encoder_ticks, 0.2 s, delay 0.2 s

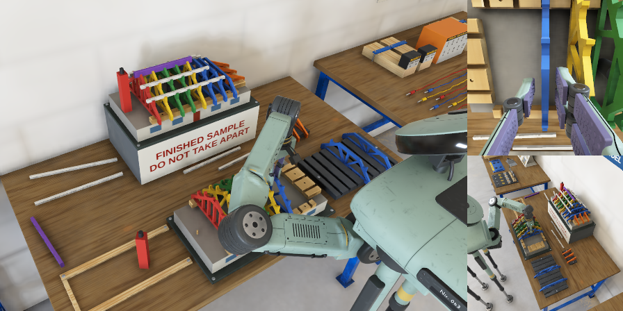R joints -75 107 64 127 61 100 122, 556 39 164, 0 0 -100, 0 100 0, 24. Torso joints 616. Base. Camera -60 701 1062, 57 -46 -68, -58 -81 7
1192,3261,2773,3492,2739,3180,3438,24,616,0,0,2048

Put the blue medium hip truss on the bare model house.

1215,3308,2719,3437,2679,3216,3430,24,615,0,0,2048
